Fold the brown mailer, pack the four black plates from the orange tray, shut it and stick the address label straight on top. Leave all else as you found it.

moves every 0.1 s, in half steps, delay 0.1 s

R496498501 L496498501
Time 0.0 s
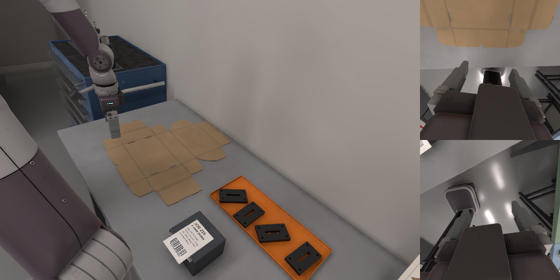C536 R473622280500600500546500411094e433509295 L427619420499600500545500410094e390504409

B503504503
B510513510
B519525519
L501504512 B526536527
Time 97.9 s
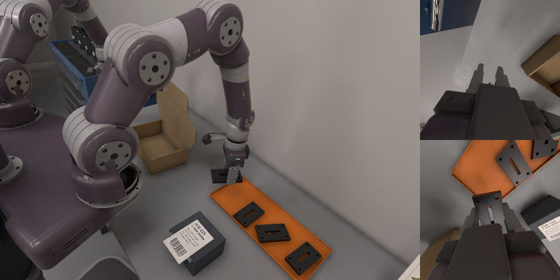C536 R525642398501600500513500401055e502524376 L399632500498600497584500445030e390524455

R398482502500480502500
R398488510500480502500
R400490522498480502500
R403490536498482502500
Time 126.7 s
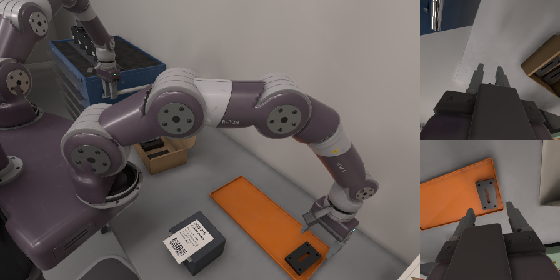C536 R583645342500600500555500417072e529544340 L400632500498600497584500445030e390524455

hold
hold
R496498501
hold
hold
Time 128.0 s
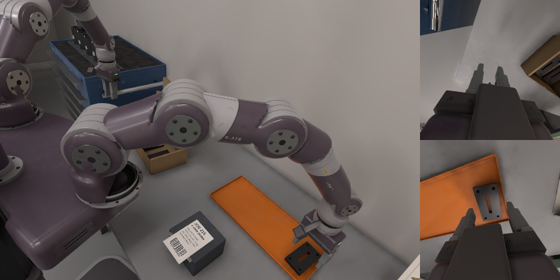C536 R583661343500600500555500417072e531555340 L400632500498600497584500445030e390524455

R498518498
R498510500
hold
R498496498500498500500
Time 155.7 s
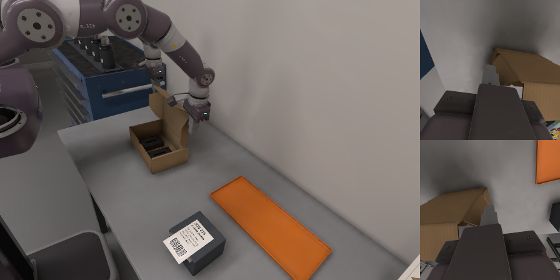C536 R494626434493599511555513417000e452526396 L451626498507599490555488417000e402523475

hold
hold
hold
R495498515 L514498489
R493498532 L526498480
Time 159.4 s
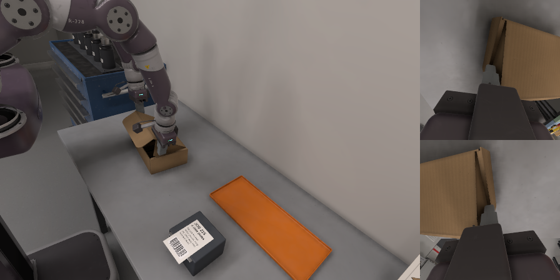C536 R466645424489598518554521418000e447526395 L436644480511598482554479419000e401527474

R417470439 L555438537493500495500
R417472447496500499500 L560444520493502495500
R416476482 L561462478495500495500
R418482526 L554486437495500497500
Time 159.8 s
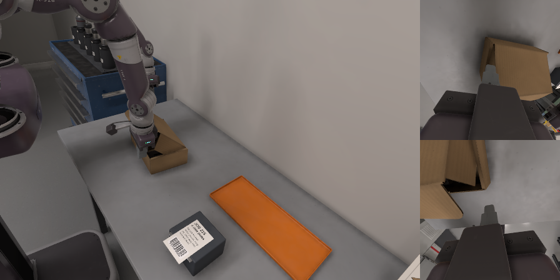C536 R450639411490598516554519418000e438516389 L448631488514596476553472420000e401525476

R427488559 L548500420495500497500
R435492578 L543506419
R445494576500498502500 L525524435
R455496563 L505540456
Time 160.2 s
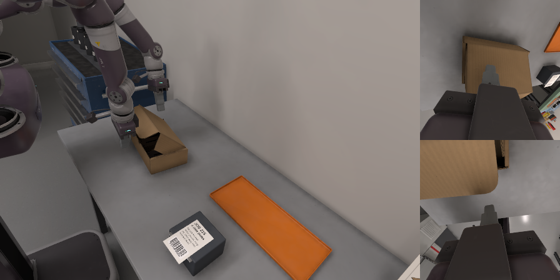C536 R434636422490598515554518418000e426513398 L459631473516595474552469420000e406526467

R464496551 L494540473
R473494537 L491530486
R484496520 L492518492500500498500
hold
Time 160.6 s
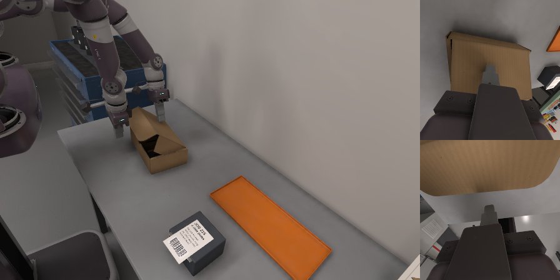C536 R426636434490598515555518418000e421513406 L460638466516595473552469421000e409531464

hold
hold
R522508518500506500500 L502500500500504500500
R543522536500508500500 L506500499500508500500
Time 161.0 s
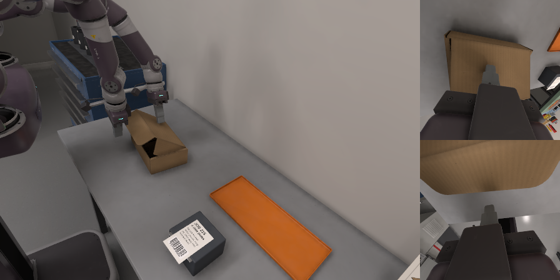C536 R426636434489598515555518418000e420513406 L459639466517595473552469421000e409531465

R544538533500506500500 L506500499500506500500
R539546526
R533538521
R531524520
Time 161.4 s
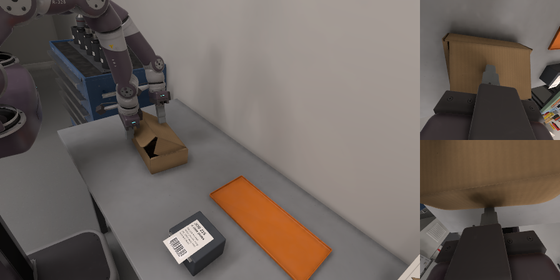C536 R435644441489598515551518416000e427521412 L461639466515595473549469419000e409532465

R531512518
R528504516 L497500497
R516500509 L495506495
L490510494
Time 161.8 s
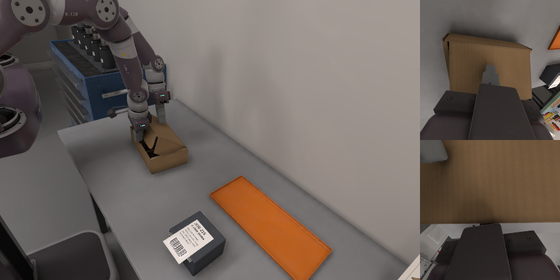C536 R441648445490598515551518416000e431527414 L461639466516595473549469419000e409532464

R500496500 L488518492
R495496497 L488522492
R493496495 L490522492
R488496490 L493518495
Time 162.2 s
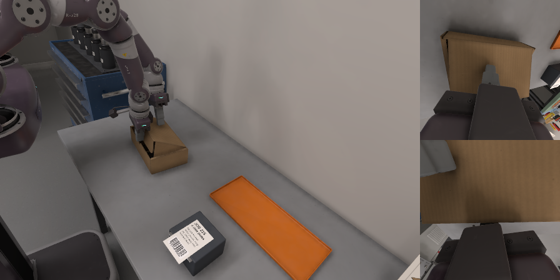C536 R442648446490598516551518416000e431527414 L459642465516595472549468419000e409534464

R469486478 L493520495
R455474463 L495520495
R474464436495500497500 L495518497
R501460414491500496500 L498514498
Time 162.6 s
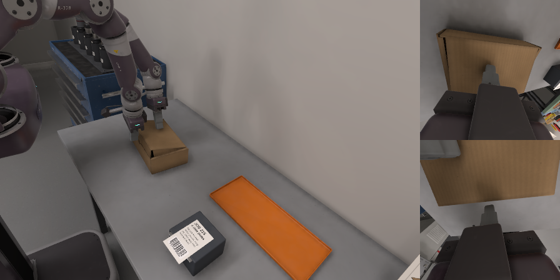C536 R436645441490598516551518416000e428522411 L458646464515595472549468419000e410537464

R524462405489500494500 L498514498
R534464402487500495500 L500512498
R536466404487500495500
R533470411486500493500
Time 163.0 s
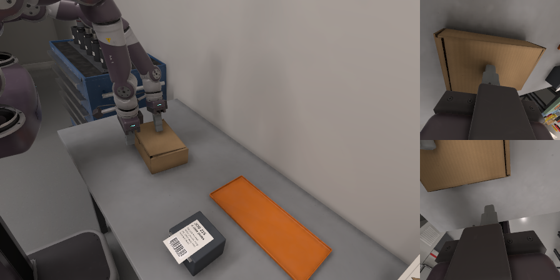C536 R440636422495599509551511415000e431511402 L458649464515595472549468419000e410539465

R525476427489500494500
R517484445491500496500
R507494468
R497500486
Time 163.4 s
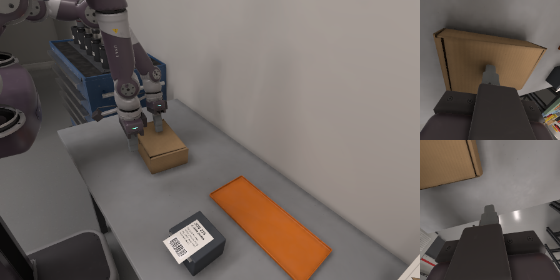C536 R447630407499600502552503414000e437504396 L458649464515595473549469419000e410539464

hold
hold
hold
hold
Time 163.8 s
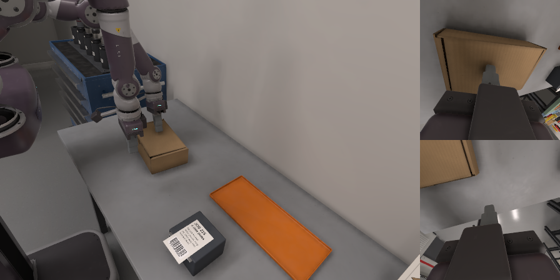C536 R447630406499600501552501414000e437503396 L458649464515595473549469419000e410539464

hold
R498500498
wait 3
L500504498
L500506498
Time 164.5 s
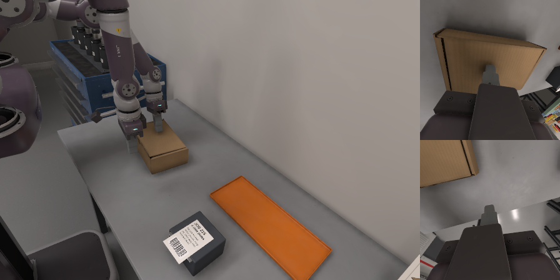C536 R447630406499600501552501414000e437504396 L458649464515595473549469419000e410539464

L502506498
hold
L501506496
hold
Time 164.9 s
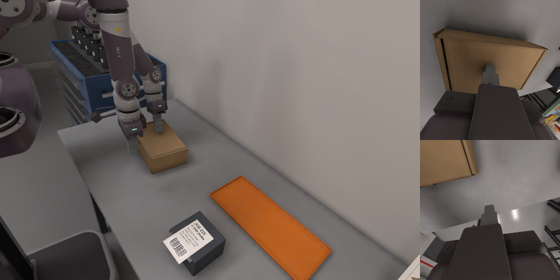C536 R447630406499600501552501414000e437504396 L458650464515595473549469419000e410540464

hold
hold
R510498479e516498490 L498472498e498506500
R522496460500498500500 L493440504
R531494446 L471430525504500501500
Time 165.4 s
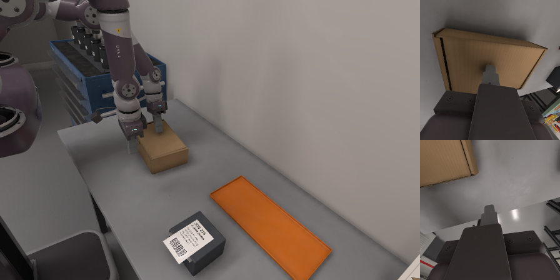C536 R448630404499600501552501414000e439503395 L458648464515595472549469419000e409539464

R535494435 L444442543507500505500
R538494432 L429460559510498506500
R538496432 L421474569510498506500
R538496432 L419480569510500508500
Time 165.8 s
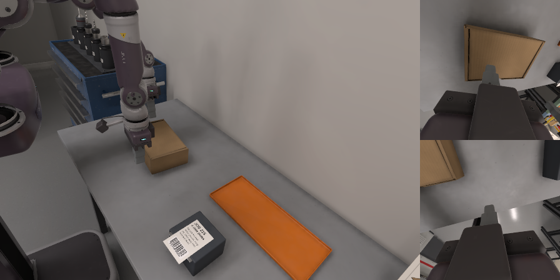C536 R457628391498600501552502415000e445502384 L448636473514596477550474418000e402525467

R538496432498498498500 L419480571512500508500
R540496430 L417480570512498508500
R540494430 L417480570512498510500
R540492432 L417480570512498510500
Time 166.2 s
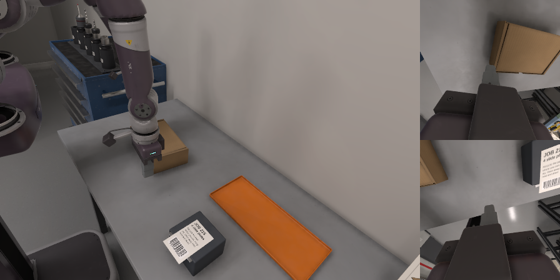C536 R466628376499600501553502415000e450502371 L430632488510598485552482416000e393517474

R541494434500498500500 L417480570512498508500
R541494434 L418480572512500508500
R539494436 L419482569512500510500
R535494443498500498500 L426484562512498508500
